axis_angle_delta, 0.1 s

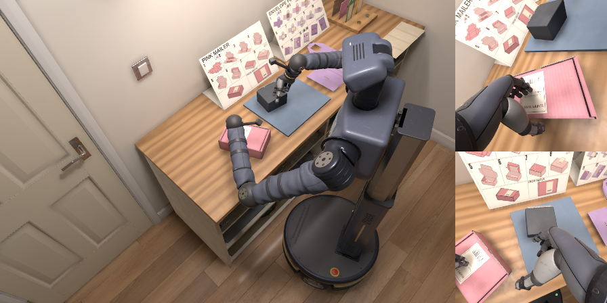R 438 -226 1013, 12 56 -82, 44 -77 -46, 62, tips 15 -6 124, 15 99 126, 6 44 74, -10 40 66, -22 39 59. L 526 -8 918, -6 11 -99, -48 87 12, 72, tips 15 -4 124, 21 -90 125, 4 -91 126, -13 -91 121, -27 -92 108. Base. Camera 29 816 2184, 33 -47 -82, -89 -45 -11

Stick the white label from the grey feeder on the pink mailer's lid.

right position: 0.0 0.0 0.0; gripper: 6.2; thumb: 0.0 0.0 0.1; index: 0.0 0.0 0.0; middle: 0.0 0.0 0.0; ring: 0.0 0.0 0.0; little: 0.0 0.0 0.0
left position: 1.6 0.1 -0.6; rotation: 0.50 0.86 -0.15 0.1; thumb: 0.0 0.0 0.0; index: 0.0 0.0 0.0; middle: 0.0 0.0 -0.1; ring: 0.0 0.0 0.0; little: 0.0 0.0 0.0
base: 0.0 0.0 0.0
